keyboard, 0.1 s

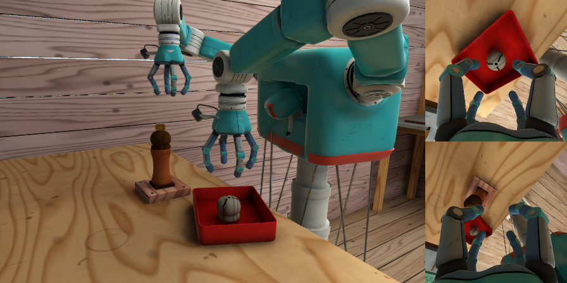R -122 69 902, 0 100 -1, 95 0 32, 60, tips 0 -36 123, 37 0 123, 0 37 123, -37 0 123. L 42 213 658, 0 100 0, -28 0 96, 75, tips 0 44 123, 44 0 123, 0 -44 123, -44 0 123. Camera 349, 0 24 97, 100 -1 0

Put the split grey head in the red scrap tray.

L> r4
